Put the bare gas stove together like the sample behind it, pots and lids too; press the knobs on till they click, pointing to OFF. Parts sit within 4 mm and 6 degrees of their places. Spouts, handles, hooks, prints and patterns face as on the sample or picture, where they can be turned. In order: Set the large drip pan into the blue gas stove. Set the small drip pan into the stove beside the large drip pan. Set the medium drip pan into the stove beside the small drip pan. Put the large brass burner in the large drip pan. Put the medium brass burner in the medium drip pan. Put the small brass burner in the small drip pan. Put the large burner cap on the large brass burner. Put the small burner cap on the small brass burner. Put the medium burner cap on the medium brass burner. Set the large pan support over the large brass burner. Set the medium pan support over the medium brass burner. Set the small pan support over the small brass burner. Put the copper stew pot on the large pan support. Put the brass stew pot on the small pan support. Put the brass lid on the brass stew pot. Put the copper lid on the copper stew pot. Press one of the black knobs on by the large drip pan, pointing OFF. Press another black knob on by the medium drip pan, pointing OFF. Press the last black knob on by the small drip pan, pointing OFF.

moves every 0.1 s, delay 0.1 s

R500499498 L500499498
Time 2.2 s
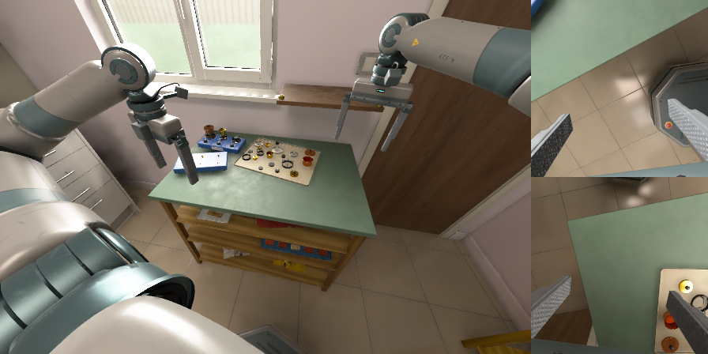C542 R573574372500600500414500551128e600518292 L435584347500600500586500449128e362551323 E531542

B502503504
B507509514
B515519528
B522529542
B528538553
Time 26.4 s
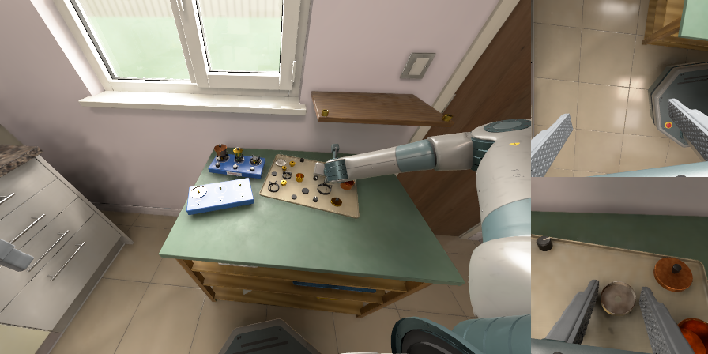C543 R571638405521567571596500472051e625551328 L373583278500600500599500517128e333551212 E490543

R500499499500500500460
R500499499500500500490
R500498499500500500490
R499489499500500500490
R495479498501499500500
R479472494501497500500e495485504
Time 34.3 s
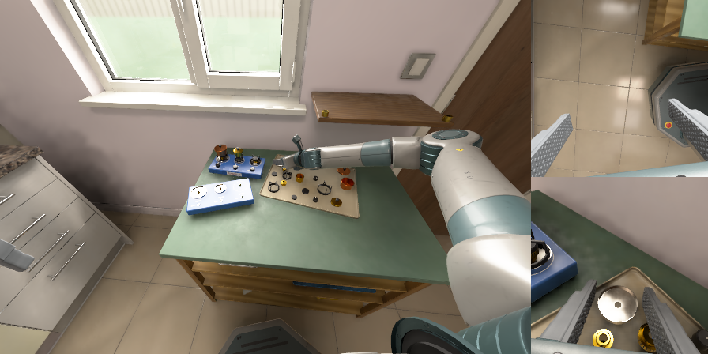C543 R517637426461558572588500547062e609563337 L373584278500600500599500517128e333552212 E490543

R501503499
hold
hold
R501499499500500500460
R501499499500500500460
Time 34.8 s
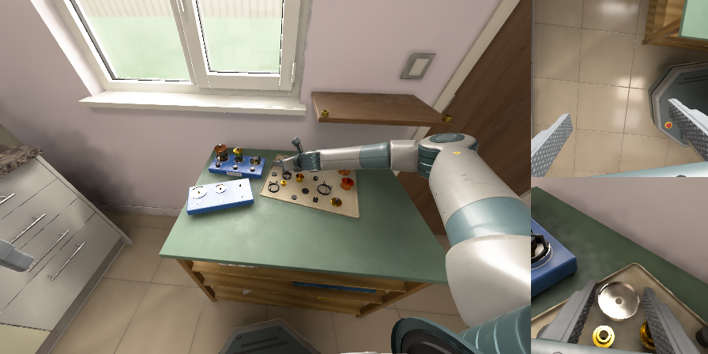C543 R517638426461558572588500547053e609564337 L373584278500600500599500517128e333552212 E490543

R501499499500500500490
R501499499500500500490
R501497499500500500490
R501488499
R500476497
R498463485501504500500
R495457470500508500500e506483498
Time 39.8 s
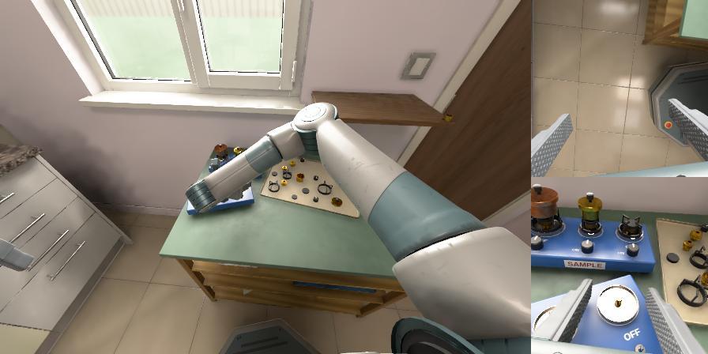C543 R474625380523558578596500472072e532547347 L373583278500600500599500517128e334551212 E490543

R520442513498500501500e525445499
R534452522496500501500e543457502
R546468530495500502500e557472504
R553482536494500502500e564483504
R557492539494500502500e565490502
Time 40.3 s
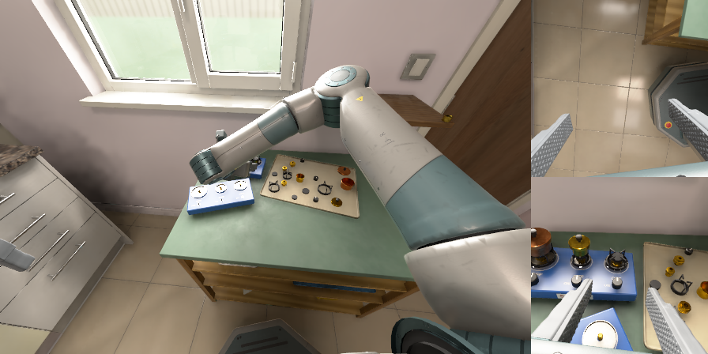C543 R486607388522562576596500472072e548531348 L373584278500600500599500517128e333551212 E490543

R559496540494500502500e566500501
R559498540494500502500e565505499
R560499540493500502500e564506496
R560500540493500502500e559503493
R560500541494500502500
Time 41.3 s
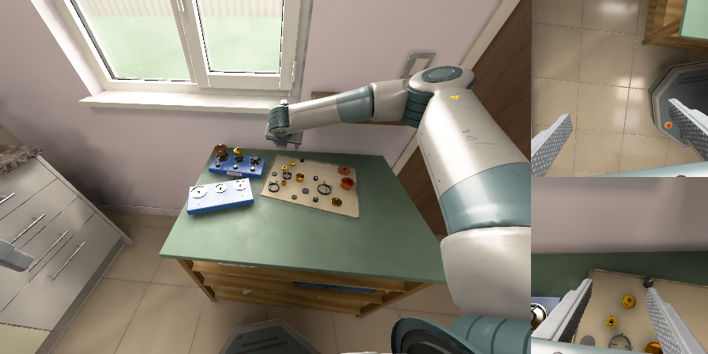C543 R527610418519574564596500472072e590535344 L373584278500600500599500517128e333551212 E490543

R516555510e501532504
R508549504e495528505
R503536500500500500500e494521504
R502521499e497513502
hold
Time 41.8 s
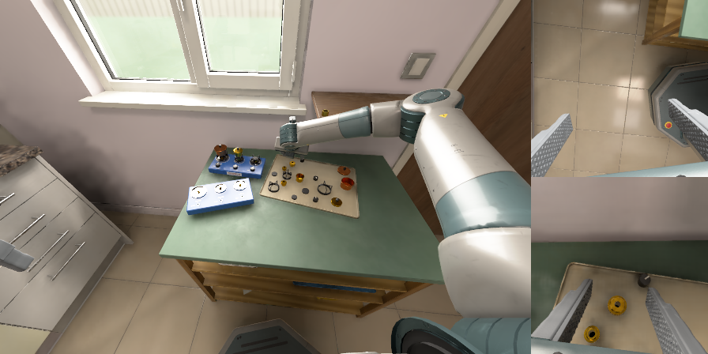C543 R532628422519575563596500472072e590544345 L373584278500600500599500517128e333552212 E490543

hold
hold
hold
R501506499500500500467
R501514499
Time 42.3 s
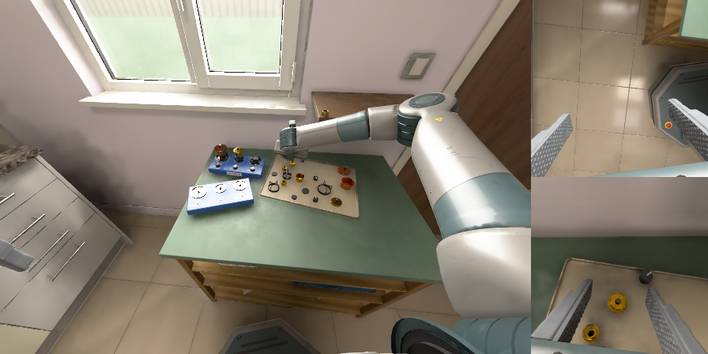C543 R532630422519576563596500472070e590545345 L373584278500600500599500517128e333552212 E490543

R501519499
R501519499
R501514499
hold
hold
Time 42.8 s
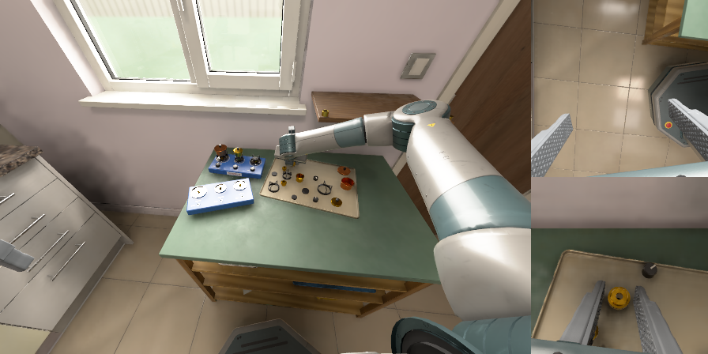C543 R532636422519576563596500472039e589549346 L373584278500600500599500517128e333551212 E490543

hold
hold
R501499499500500500461
hold
hold
hold
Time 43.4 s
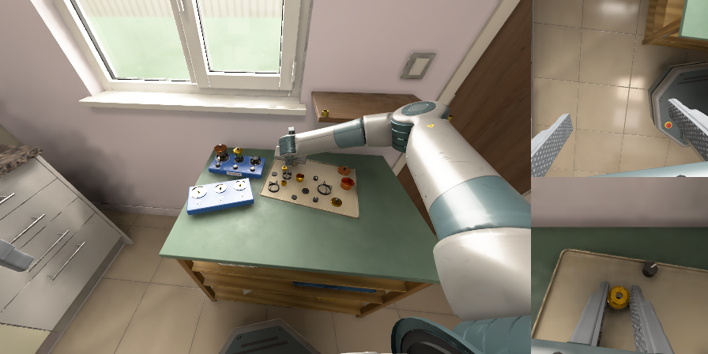C543 R532637422519576563596500472028e589549346 L373584278500600500599500517128e333552212 E490543

R501497499
R501488499
R501475499
R500456499e504474497
R498440498e506465495
R489432494500499501500e502460495
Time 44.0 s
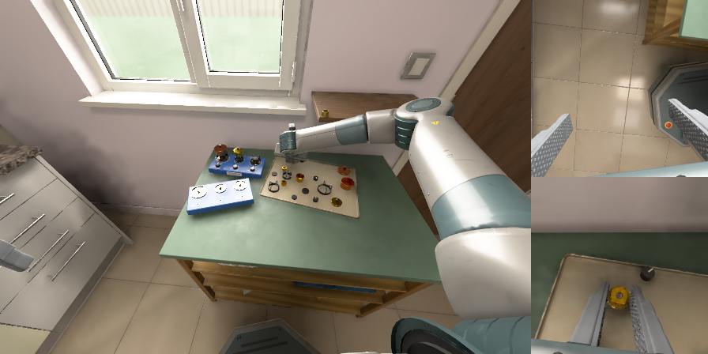C543 R532629421519576563596500472028e591543345 L373584278500600500599500517128e333552212 E490543

R479433488500497500500e495460496
R462446479500494500500
R449461473500492500500
R438475467500491500500
R434484465500490500500e459489508
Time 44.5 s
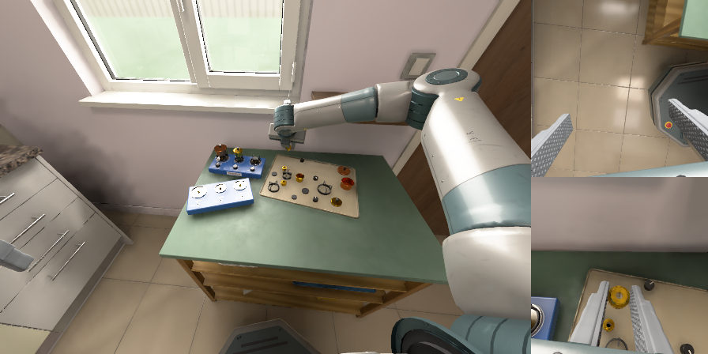C543 R520607416514576564597500478028e586531345 L373584278500600500599500517128e333551212 E490543

R432489464500490500500e456491508
R432491463500490500500e454491507
R431491463500489500500e453494506
R431491463500489500500e451493504
R431491463500489501500e450493502
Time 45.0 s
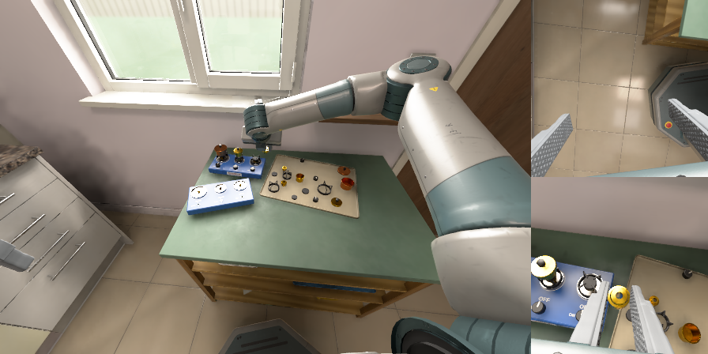C543 R494603402506575565600500491028e569528347 L373584278500600500599500517128e333551212 E490543

R431491463500490501500
R431491462500490501500
R431491462500489500500
R431491463500489500500e445496495
R431491463500489500500
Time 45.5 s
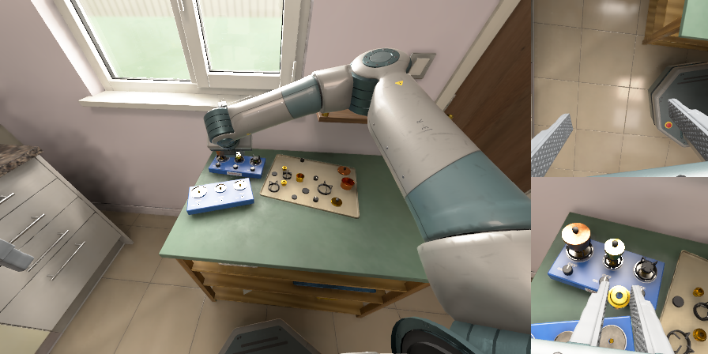C543 R467600388497576565600500505028e549525347 L373583278500600500599500517128e333551212 E490543

R431492463500489501500
R432496463500489501500
R437510465500490501500
R445526469500491500500e450520491
R461545478e459529494
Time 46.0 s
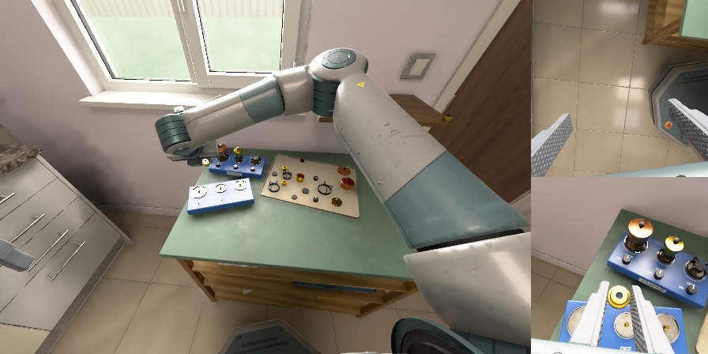C543 R440600374488576564598500519028e528527344 L373584278500600500599500517128e334551212 E490543

R477557486
R490557493500498501500
R497549496
R500531498
R501516498
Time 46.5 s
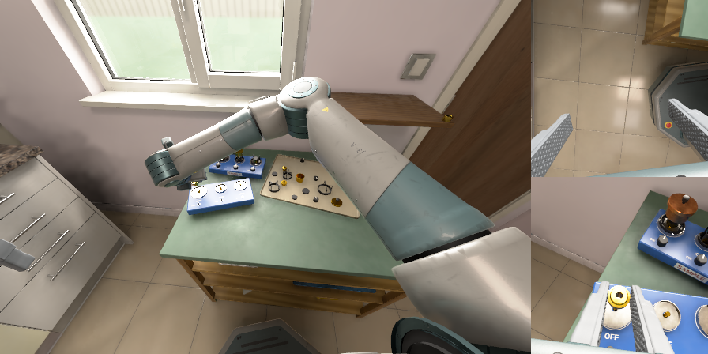C543 R432620370485576563597500523028e521540343 L373584278500600500599500517128e334551212 E490543

hold
hold
hold
hold
hold
hold
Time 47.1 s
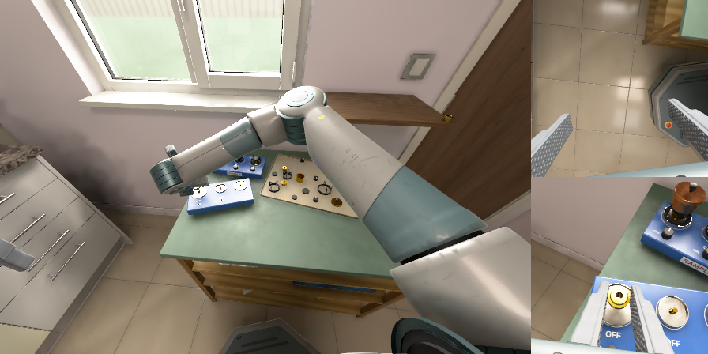C543 R432623369485576563597500523028e521541343 L373584278500600500599500517128e334551212 E490543

hold
R502498499
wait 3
R501501500
R501505500
R501510500
R501513499
R501513499
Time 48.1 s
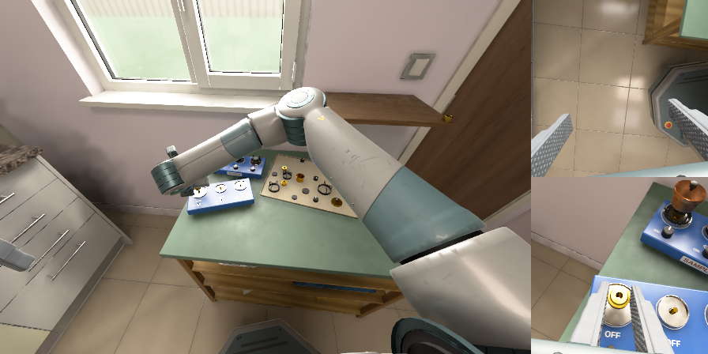C543 R432625370485576563597500523028e520543344 L373584278500600500599500517128e334551212 E490543

R501510499
R501506499
hold
hold
hold
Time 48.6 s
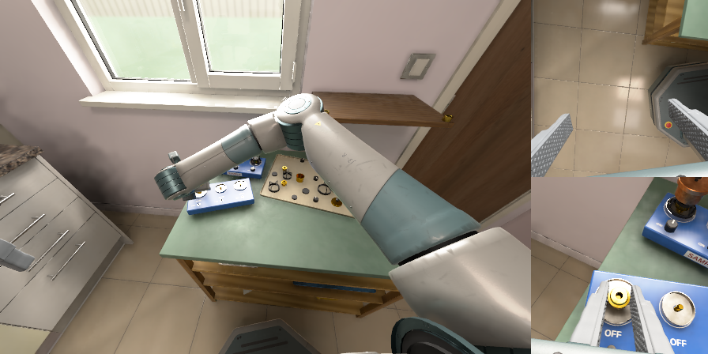C543 R432628370485576563597500523028e520545344 L373584278500600500599500517128e334551212 E490543

hold
R501499499500500500519
hold
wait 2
R501493499
R502482499e500487499
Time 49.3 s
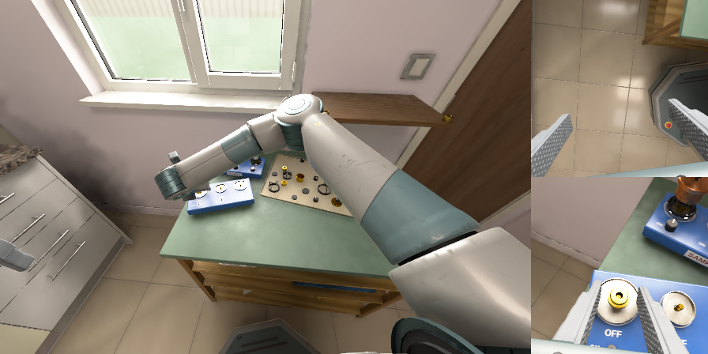C543 R432628370485576563597500523047e520545344 L373584278500600500599500517128e334551212 E490543

R510470501500498500500
R524462504500494500500
R541465509499490500500
R556477512498486499500e574478515
R566490514497483499500e585484513
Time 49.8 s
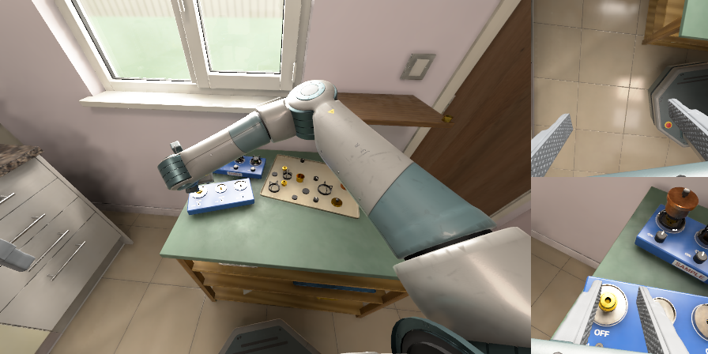C543 R440618371481576562596500530047e534536347 L374584278500600500599500517128e334551212 E490543

R570499514497482499500e590490509
R572504514497481499500e595495504
R572505513497481499500e594497498
R573505513497481498500e592495491
R573505513497481498500e589494485
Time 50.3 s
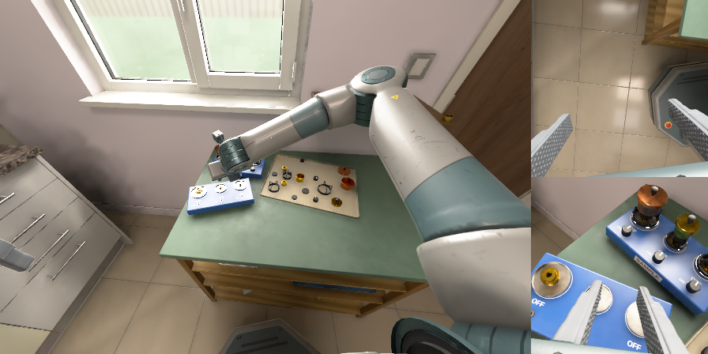C543 R466618377468579553585500552047e570533348 L373584278500600500599500517128e333551212 E490543

R573505513498481498500e584494480
R573505514498482498500e578492476
R573505514498482498500e571490473
R573506514498482498500e567496471
R572508514498482498500e565505470
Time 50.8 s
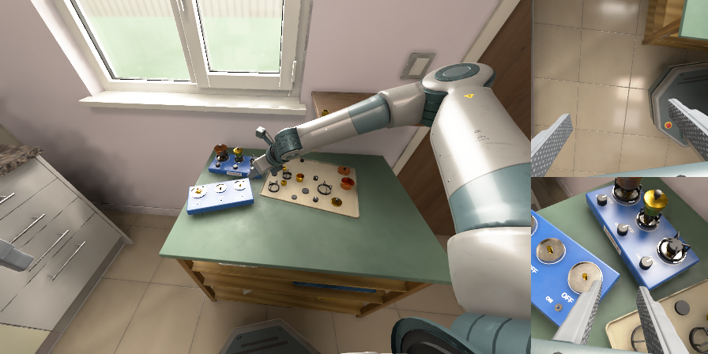C543 R494620383458581541570500572047e601529339 L373583278500600500599500517128e333551212 E490543

R570513513498482498500e561519471
R560519511498484499500
R542526507499489499500
R524525503500493499500
hold
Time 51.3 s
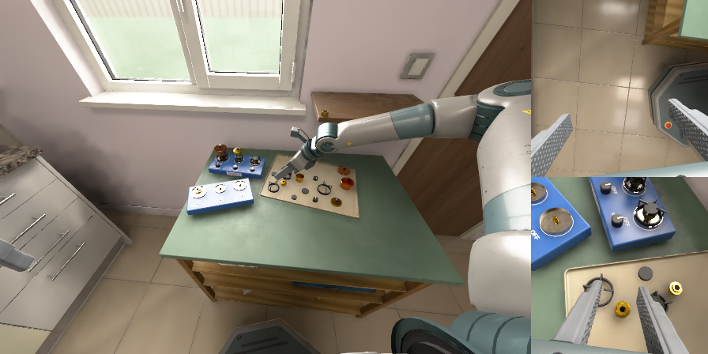C543 R516627388452583530554501584047e618537331 L373584278500600500599500517128e333552212 E490543

R504508500
hold
hold
hold
hold
hold
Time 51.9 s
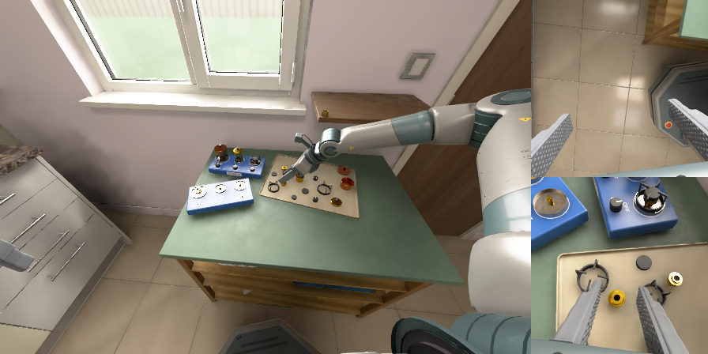C543 R518630388453583529552500585047e618538331 L373584278500600500599500517128e333552212 E490543

hold
R500499499
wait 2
R500498500500504500488
R501497500499508499500
R501497501499515499500
R501497502498520498500
R501498502498524498500
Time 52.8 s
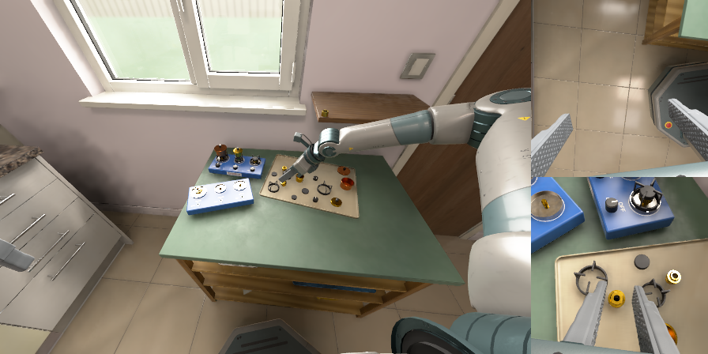C543 R518630388456584533560500580035e617538332 L373584278500600500599500517128e333552212 E490543

R501498502498526498500e484500510
R502498502498526498500
R502498501498526498500
R502498501497527498500
R502498500497527498500
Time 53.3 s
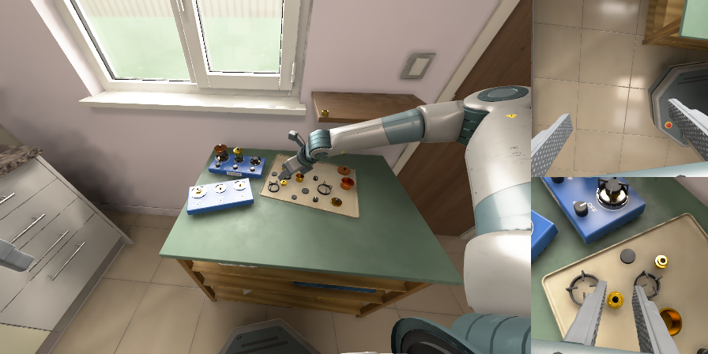C543 R518629389472586542583500556035e611538336 L373584278500600500599500517128e333551212 E490543

R502498500497527498500e476498513
R502498500497527499500
R502497500497526499500
R503498499497526499500
R502498499497526499500e472498512
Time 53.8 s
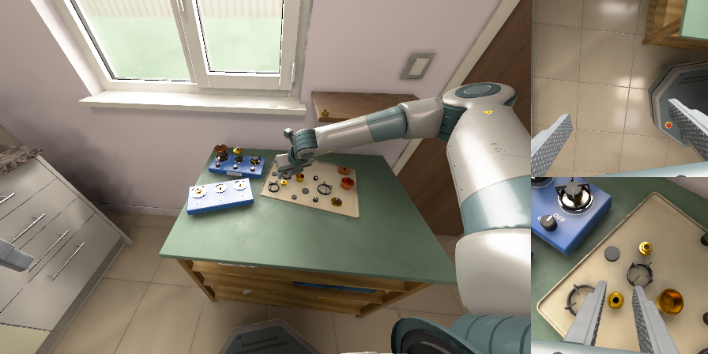C543 R519629390489589545597500523035e602538340 L373584278500600500599500517128e333551212 E490543

R502499499497527500500
R502498499497527500500
R502499498496527500500
R502499498496526500500e475499509
R501499497496526501500
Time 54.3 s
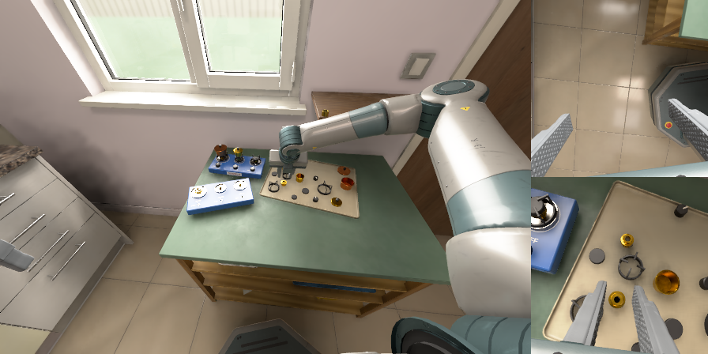C543 R520628389505591542599500487035e593538344 L373584278500600500599500517128e333551212 E490543

R501499497497526501500
R501499497497527501500
R502500497497527501500
R501500497497526501500
R501500497497526502500
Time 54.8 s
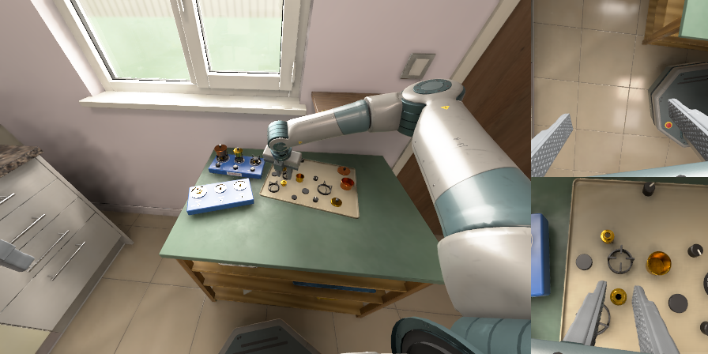C543 R520629389518593533588500453035e585539346 L373584278500600500599500517128e333552212 E490543

R500501497498525502500
R501504497498522502500e485505504
R500507498499516501500
R500506498499510501500
hold
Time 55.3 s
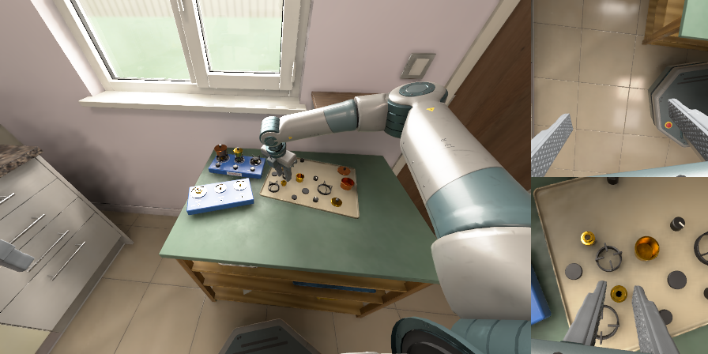C543 R519630388524594524571500429035e580540348 L373584278500600500599500517128e333551212 E490543

hold
hold
hold
R502507499
R503514499
R503520499
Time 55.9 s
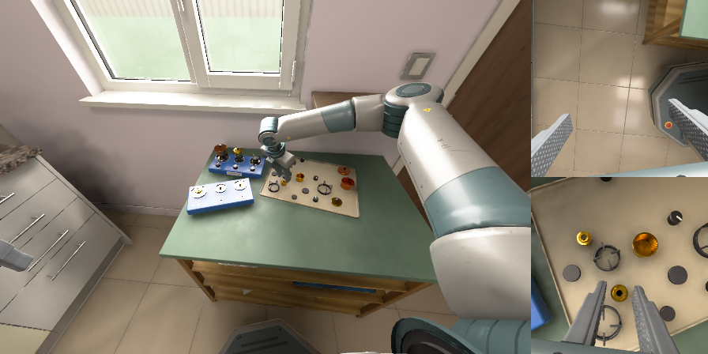C543 R519631388525594523569500427035e580541348 L373583278500600500599500517128e333551212 E490543

R502519500
R501514500
hold
R501502499
hold
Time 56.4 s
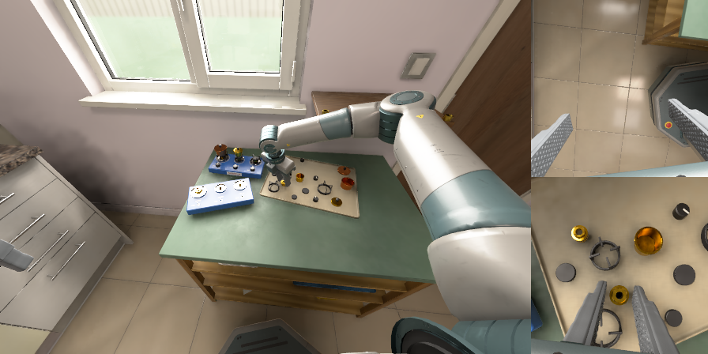C543 R520637388525594523569500427035e580545348 L373583278500600500599500517128e333551212 E490543

hold
hold
R501499499500500500465
hold
hold
hold
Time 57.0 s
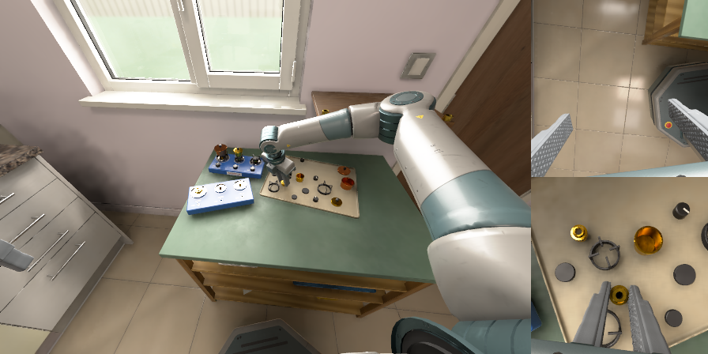C543 R520638388525594523569500427024e580545348 L373583278500600500599500517128e333551212 E490543

R501498500
R501490500
R500478500
R499462499
R497449498500499500500e502470496
R487445496500494500500e494467497
R473448494500489500500
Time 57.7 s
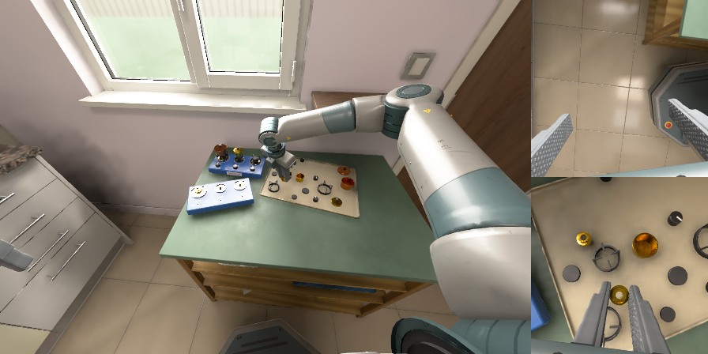C543 R519627388524594524569500428024e581537347 L373583278500600500599500517128e333551212 E490543

R459464491500483500500
R449480490500480500500
R444495488500477500500
R442503488500476500500
R442508487500476500500
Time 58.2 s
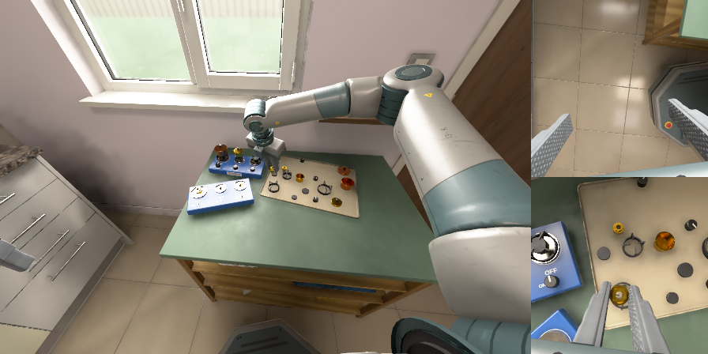C543 R502616384519594528584500446024e569532348 L373584278500600500599500517128e333551212 E490543

R442509488500476501500e459508504
R442510488500477501500e460506502
R444512488500478501500e462510502
R454514489500481501500e468510501
R467515492501486501500e476512501
